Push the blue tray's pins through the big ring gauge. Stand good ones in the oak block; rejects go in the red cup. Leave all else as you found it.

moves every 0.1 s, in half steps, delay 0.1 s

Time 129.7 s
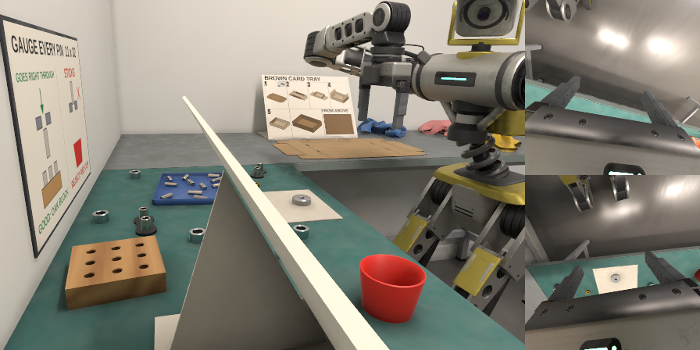C516 R565528457500600500536500407110e540486524 L614536358500600500536500407110e684485373

hold
B504500504
B514500515
B528501531
R497502497 L499502499 B541502545
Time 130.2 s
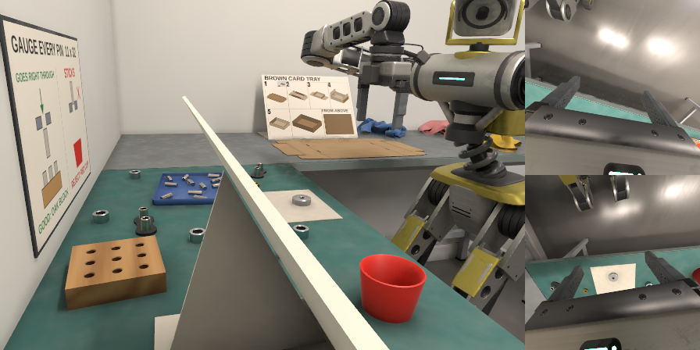C516 R563527454500600500539500408110e537486521 L615536357500600500539500408110e684485373

L500502497 B552502556
B559503563
B562504567
L501502499 B561504567
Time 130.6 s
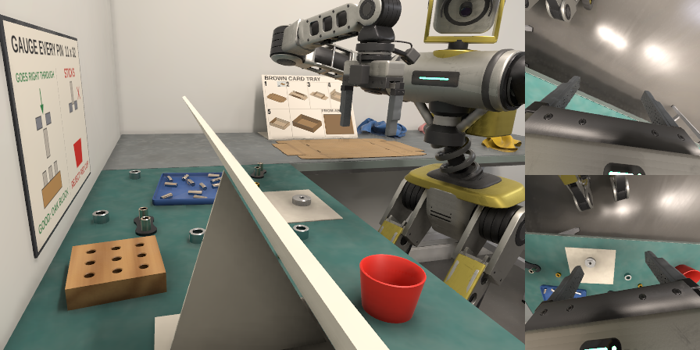C516 R549528427500600500556500417110e509486486 L619536342500600500556500417110e684484372

B557503563
B550503555
B539502543
L500498500 B527501530
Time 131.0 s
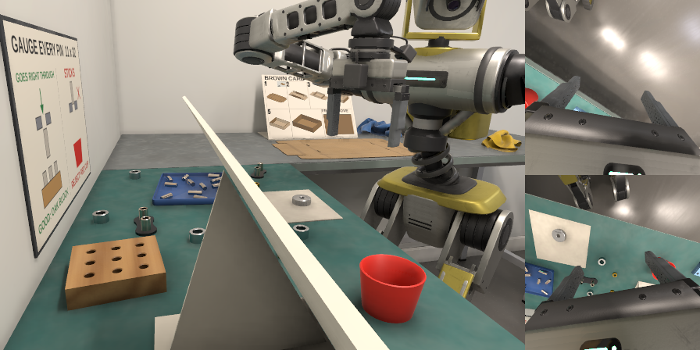C516 R541528402500600500569500428110e493486454 L625536330500600500569500428110e684484371

B513500515
L499498501
hold
hold
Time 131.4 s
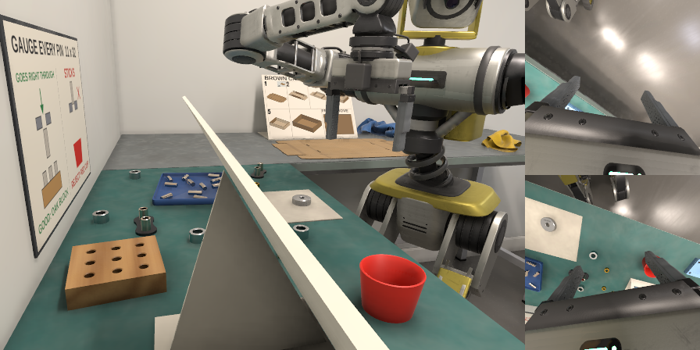C516 R541528398500600500571500430110e491486448 L626536328500600500571500430110e684485371

hold
hold
hold
R497504511503506497460
R493512525509514492460
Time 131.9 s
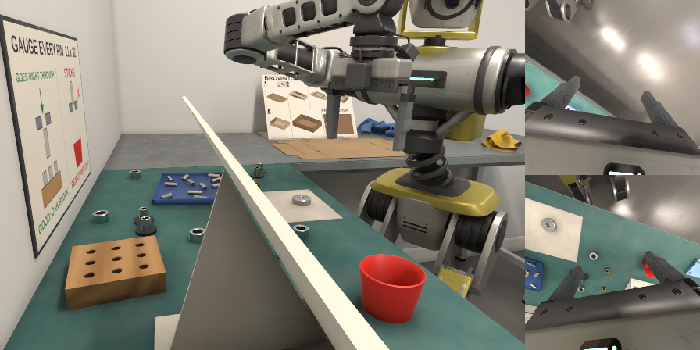C516 R541528399500600500571500429110e491486449 L626536328500600500571500430110e684485371

R483522547514526482460
R477532570520538474484
R470542589522548464500
R469546600522554459500
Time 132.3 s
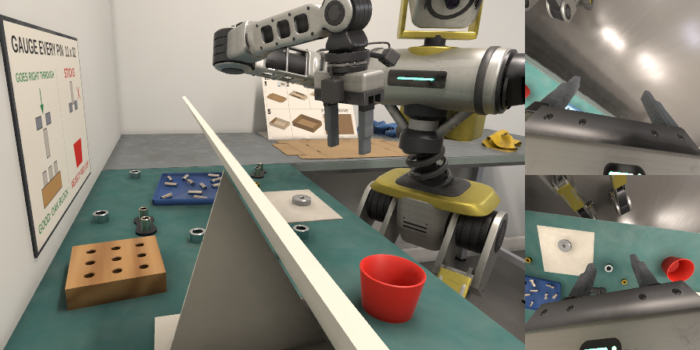C516 R537533411516598510553500415062e484491457 L626536328500600500571500430110e684485371

R468548605519558456500
R468548605514558453500
R468546602508556452500e498546698
R468546596505552455500
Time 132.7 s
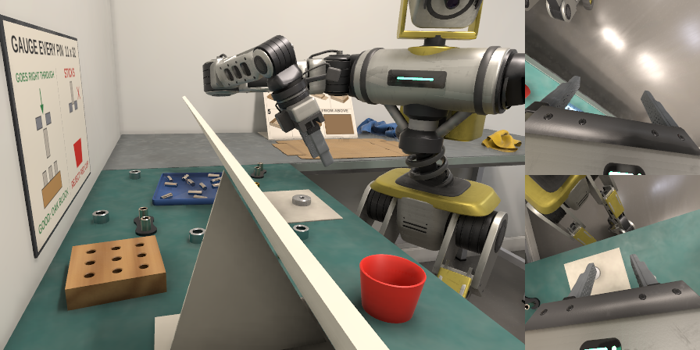C516 R529545435556583503507499400062e474508501 L625536328500600500571500430110e684485371

R476554572502540466500
R485560546500526479500
R492552521499512490500
R495536507500504497500
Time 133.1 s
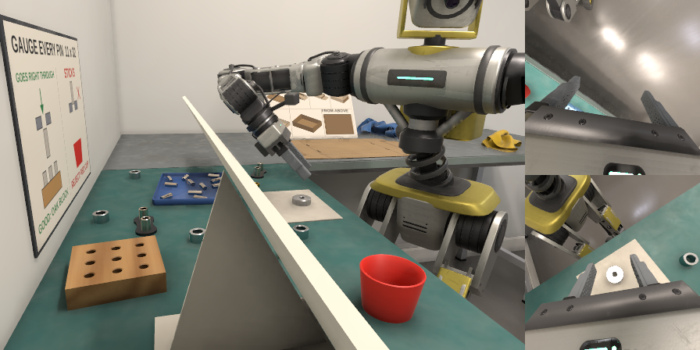C516 R526556447570571490486500401062e480511524 L626536328500600500571500430110e684485371

R499518501
hold
hold
hold
R497512500
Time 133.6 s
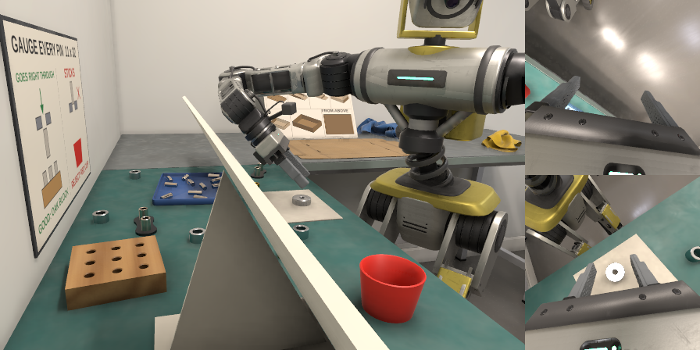C516 R525559447570571490486500401062e481512524 L626536328500600500571500430110e684485371

R496526501
R496540504
R496548504
R497542503
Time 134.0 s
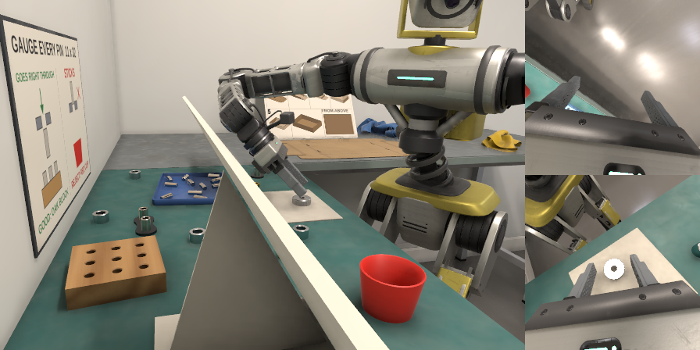C516 R525566447570571490486500401062e481514524 L626536328500600500571500430110e684485371

R499528501
R500514500
hold
hold
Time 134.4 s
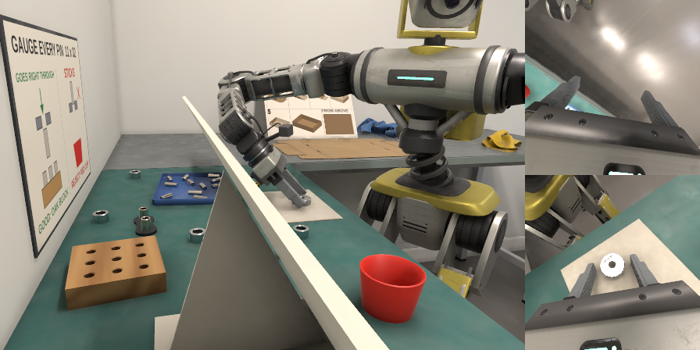C516 R524570447570571490486500401062e481515523 L626536328500600500571500430110e684485371

R500500500500502500460
R500500500500500500460
R500500500500500500460
R500500500500500500490
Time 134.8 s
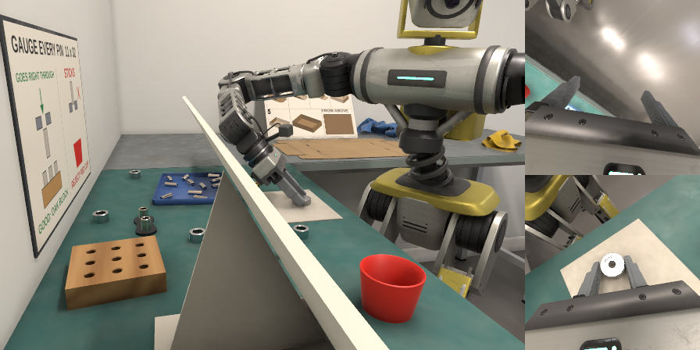C516 R524570447570571490485500401042e481515523 L626536328500600500571500430110e684485371

R500500500500500500490
R500500500500500500490
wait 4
R500488500500504500500
R500474500500508500500
R499448499500516500500
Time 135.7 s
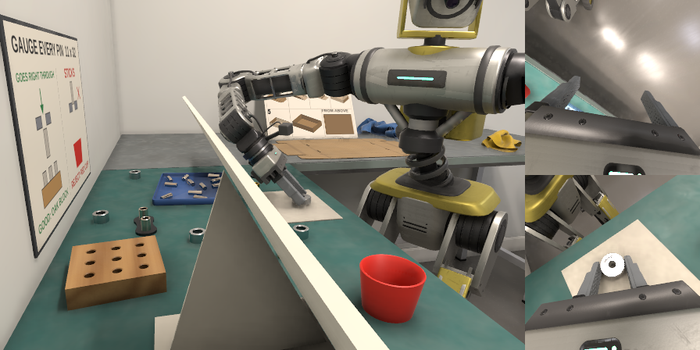C516 R524569447569571488483500401042e481515524 L626536328500600500571500430110e684485371

R493428493500524500500
R476416476500540500500
R451420455499552499500
R430446434499556499500
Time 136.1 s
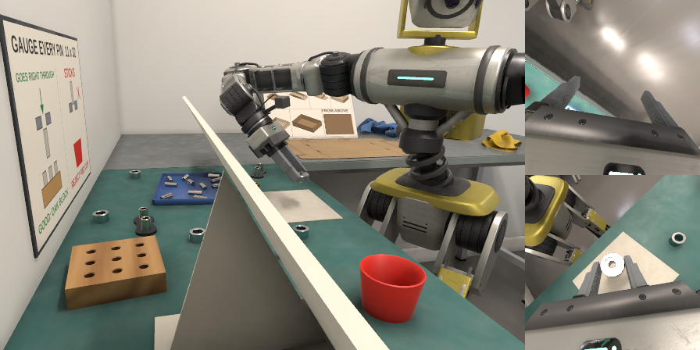C516 R519551442563571469456500410042e484508531 L626536328500600500571500430110e684485371

R415474421499556499500
R410490415500558500500e486498478
R408494416500558500500
R408496416500560500500
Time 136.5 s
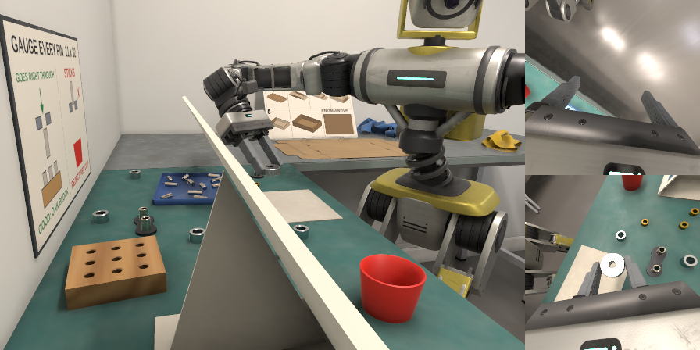C516 R503548427548571448426500433042e482508528 L626536328500600500571500430110e684485371

R408498416500562500500
R408500416499566501500
R407500417500568503500
R407502417500570503500
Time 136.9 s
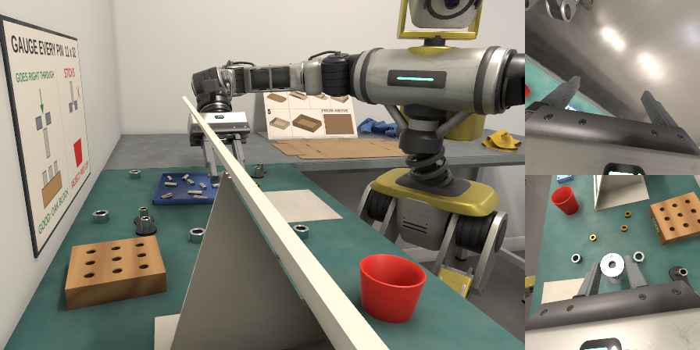C516 R480547407515571431402501479042e477509517 L626536328500600500571500430110e684485371

R407504414499572501500e480496421
R410506415499572501500
R414510419500566503500
R434528430500546503500
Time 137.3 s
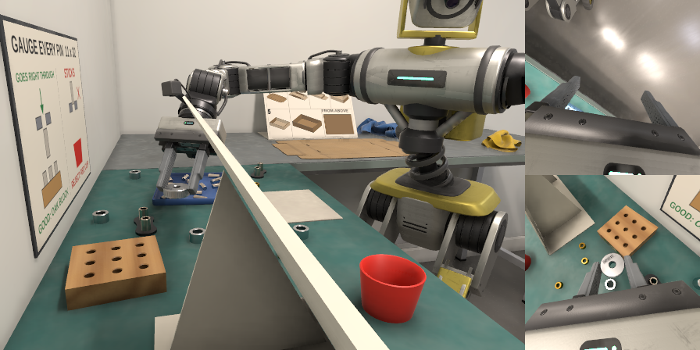C516 R461549389479571433405501530042e474509498 L626536328500600500571500430110e684485371

R458544444500524500500
R478542463
R490528480500502503500
R496514490
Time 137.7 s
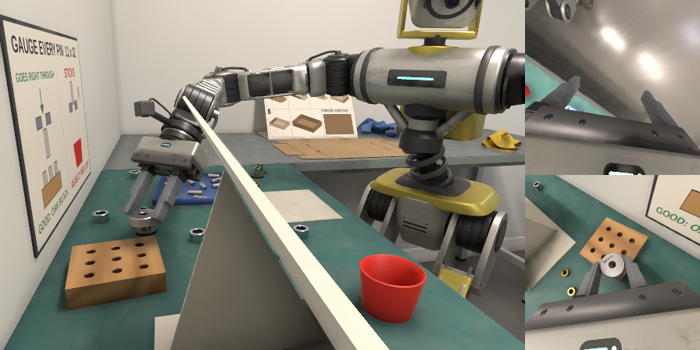C516 R455556380472571435408501540042e474513489 L626536328500600500571500430110e684485371

hold
hold
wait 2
R498500491
R493502480
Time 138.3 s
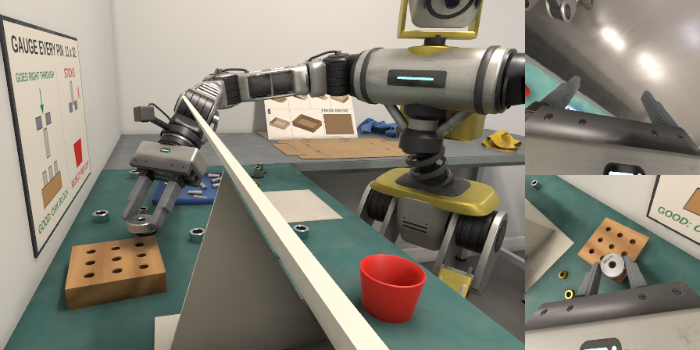C516 R455557379472571435408500540042e475514486 L626536328500600500571500430110e684485371

R485502462
R477502451
R475502445500498500500
R475502445
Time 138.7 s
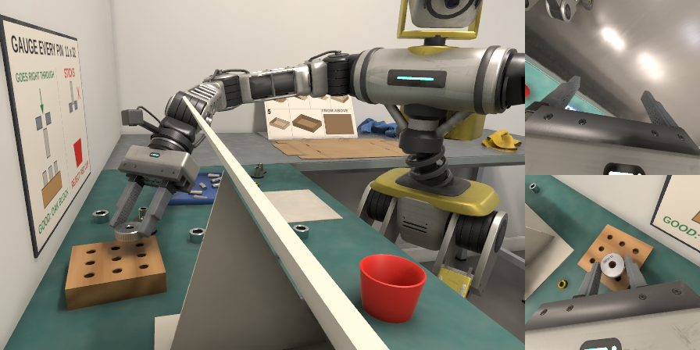C516 R452558372472571435408500540042e476514479 L626536328500600500571500430110e684485371

R475502445
R476504446
R481510455
R487518471
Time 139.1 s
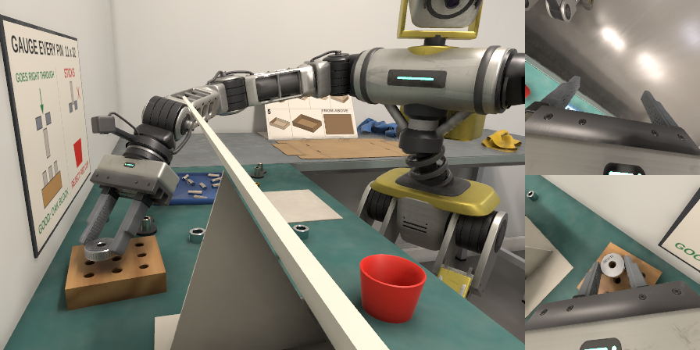C516 R446559359473571435408500539042e482515463 L626536328500600500571500430110e684485371

R494522487
R497518497
R500510500
hold
